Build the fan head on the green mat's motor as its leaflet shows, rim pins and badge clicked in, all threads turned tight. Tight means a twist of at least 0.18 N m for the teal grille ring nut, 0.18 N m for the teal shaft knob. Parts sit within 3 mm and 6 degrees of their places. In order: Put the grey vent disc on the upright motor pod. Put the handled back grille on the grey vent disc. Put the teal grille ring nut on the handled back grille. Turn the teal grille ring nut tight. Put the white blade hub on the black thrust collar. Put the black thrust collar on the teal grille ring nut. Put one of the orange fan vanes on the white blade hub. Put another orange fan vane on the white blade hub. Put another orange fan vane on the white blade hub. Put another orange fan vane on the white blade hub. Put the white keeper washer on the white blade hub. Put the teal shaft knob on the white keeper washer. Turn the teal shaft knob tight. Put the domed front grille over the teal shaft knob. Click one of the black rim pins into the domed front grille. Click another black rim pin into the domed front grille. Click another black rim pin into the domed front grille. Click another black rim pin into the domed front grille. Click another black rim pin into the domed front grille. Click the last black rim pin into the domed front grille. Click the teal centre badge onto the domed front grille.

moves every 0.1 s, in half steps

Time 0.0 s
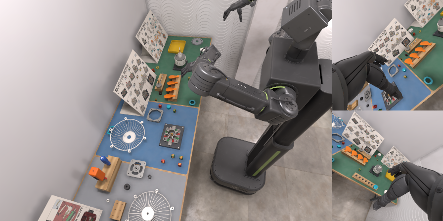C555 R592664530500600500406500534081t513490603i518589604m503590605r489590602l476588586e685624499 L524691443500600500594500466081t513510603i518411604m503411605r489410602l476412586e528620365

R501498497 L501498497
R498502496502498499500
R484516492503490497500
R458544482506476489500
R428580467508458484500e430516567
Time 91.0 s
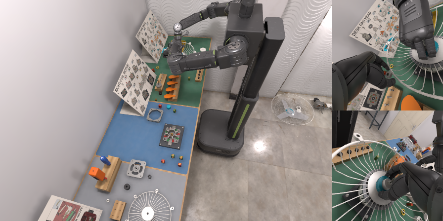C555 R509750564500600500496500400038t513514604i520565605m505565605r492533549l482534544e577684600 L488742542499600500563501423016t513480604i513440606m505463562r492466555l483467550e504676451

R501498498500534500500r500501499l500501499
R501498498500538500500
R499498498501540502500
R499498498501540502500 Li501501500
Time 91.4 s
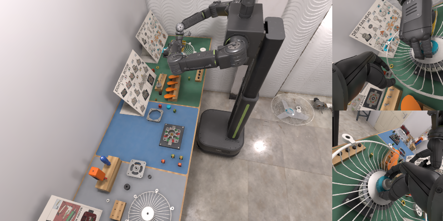C555 R510750564501600500476500403038t511514604i521565605m505565605r492534548l482535544e581683602 L488742542499600500563501423015t513480604i512441605m505463562r492466555l483467550e504676451

R499498498501540502500r500501499l500500499 Li501500500
R499498498498540501500
R498498499498532501500t507529492
R498498501500524500500
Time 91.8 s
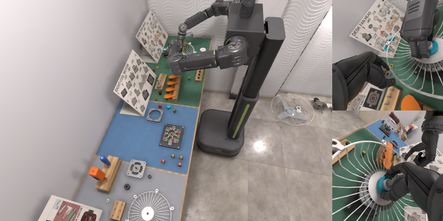C555 R510750564500600500455500411038t507514604i521564605m506565605r492535547l481535543e585682603 L488741542499600500563501423015t513480604i513441605m505463563r492466555l483467550e504676451

R498498501501518502500t511529492m499484495r499501499
R498498501501516502500
R498498501501516502500t513529492 Li501500500
R501498498500498500500 Li500500501
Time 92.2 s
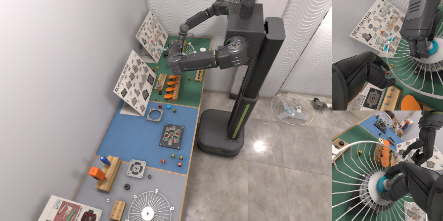C555 R510750564500600500448500415038t507514604i522564605m507565605r491536547l481535543e587681604 L488742542499600500563501423015t513480604i513441605m505463563r492466555l483467550e504676451

hold
Rt514529491i496486497
Li500500499
Rt514530491m498484495
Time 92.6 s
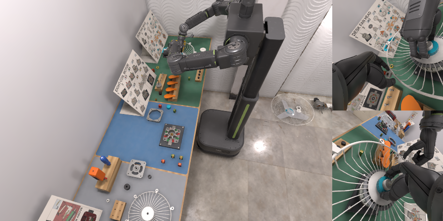C555 R510750564500600500451500413038t509514604i521564605m506565605r491536547l481535543e586682604 L488742542499600500563501423015t513480604i513441605m505463563r492466555l483467550e504676451

R501498498500506500500
R501498498500516500500
R501498498500524500500t515530491
L501498498
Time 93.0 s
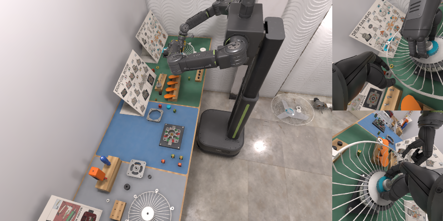C555 R510750564501600500445500416038t509514604i521564605m506565605r491536547l481535543e587681604 L488742542500600500563501423015t513480604i512440605m505463563r492466555l483467550e504676451

Rt517530490
R500498500
hold
Li501499501
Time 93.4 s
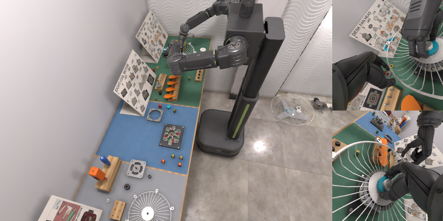C555 R510750564501600500444500417038t510514604i521564605m506565605r491536547l481535543e588681604 L488742542500600500563501423016t513480604i513440605m505463563r492466555l483467550e504676451

Rt513528492i497487497m499485496
R500498500500492500500t508513498i498494499m499493498 Li500499501
R500498500500476500500t499500500i500501500m500501500
R499498498501474502500t500499500
Rt499498500i500501500m500501500
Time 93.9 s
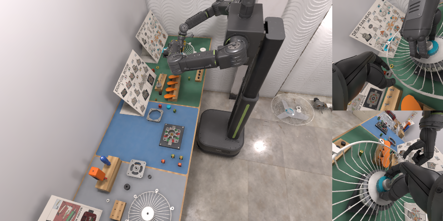C555 R510750564500600500453500412041t510512604i521566605m506567605r491536547l481535543e586682603 L488741542499600500563501423016t513480604i513439606m505463563r492466555l483467550e504676451

R501498498500494500500t499498500i500502500m500502500
Rt499497500i500504500m500504500 Li500500499
Rt501493500i499507500m500506500r500499503l500499503
Rt502495500i499505500m500504500
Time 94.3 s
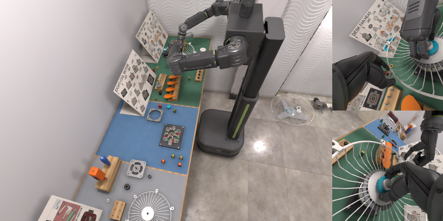C555 R510750564500600500455500411048t510509605i521569605m506571605r491536547l481535543e586682603 L488742542499600500563501423016t513480604i513440605m505463563r492466555l483467550e504676451

Rr500498506l501498505 L501496496
Rt502498500i499502500m499501500r500499503l501500503 L498490492
Rt501499500 L495480491
Rr500500502l500500501 L495466491i500501500
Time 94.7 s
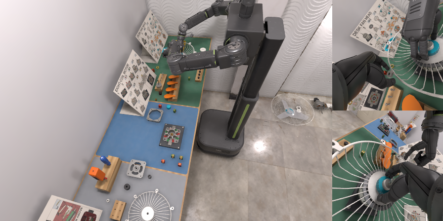C555 R510750564500600499455500411055t512505605i520573605m505573605r491534552l482534547e586682603 L488740542499600500563501423016t513480604i513439605m505463563r492466555l483467550e504676450

Rm500501500l500500501 L498454494i500502500
L501450496
Rr500500502l500500501 L501456498
L501472498
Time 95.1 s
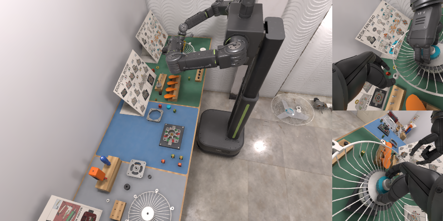C555 R510750564501600499455500411056t512505605i520573605m505574605r491534554l482534548e586682603 L487733541499600500563501423015t513480604i513441605m505463563r492466555l483467550e502672448

R501496498
R501486498l501500501
R501470498
R501452498
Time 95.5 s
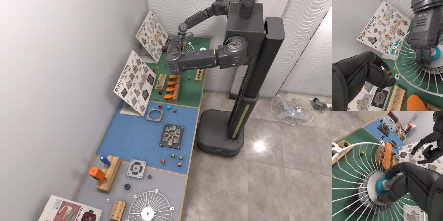C555 R510749564501600499455500411056t512505605i520573605m505574605r491534555l482534549e586681604 L487731541499600500563501423015t513480604i513441605m505463563r492466555l483467550e502671448

R501436498l500499501 L503498497
R501422498
R501412498
R501408498
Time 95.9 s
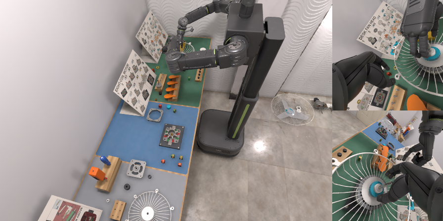C555 R510736564500600500455500411056t512505605i520573605m505574605r491534555l482533550e587677606 L487731541499600500563501423015t513480604i513441605m505463563r492466555l483467550e502671448

R503414497
R501430498
R501452498
R501474498
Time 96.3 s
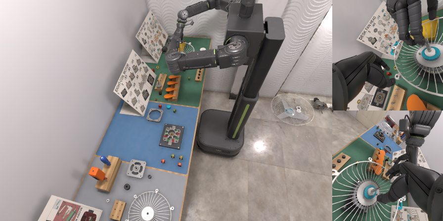C555 R510724564500600500455500411056t512505605i520573605m505574605r491534555l482533550e588672607 L487731541499600500563501423015t513480604i513441605m505463563r492466555l483467550e502671448

hold
hold
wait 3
L501498496
R501498496 L500498494
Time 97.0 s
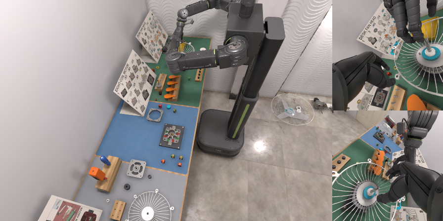C555 R510722564501600500455500411056t512505605i520573605m505574605r491534555l482533550e588672608 L487731541499600500563501423015t513480604i513441605m505463563r492466555l483467550e502671448

hold
hold
L501498496
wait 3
Lt500501501i500499501
Lt500507502i501491502m499499510
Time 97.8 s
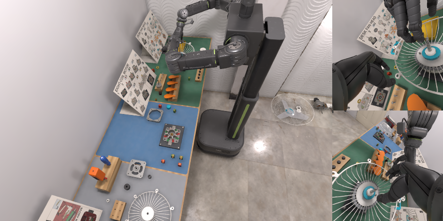C555 R510722564501600500455500411056t512505605i520573605m505574605r491534555l482533550e588672607 L487731540499600500563501423016t513480605i513440606m505463563r492466555l483467550e502671448

Lt500518502i502484502m498491527
Lt500526499i504475499m498467540
Lt500524497i506478497m500450532
Lm501460516
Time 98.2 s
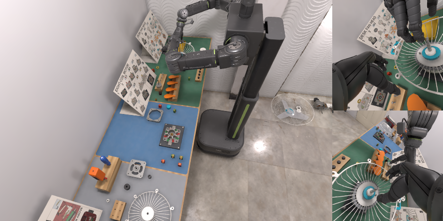C555 R510722564501600500455500411056t512505605i520573605m505574605r491534555l482533550e588672607 L487731540499600500563501423073t512506605i518414605m503427605r492466555l483467550e502671448

Lm502474502
Lm501490500
hold
hold
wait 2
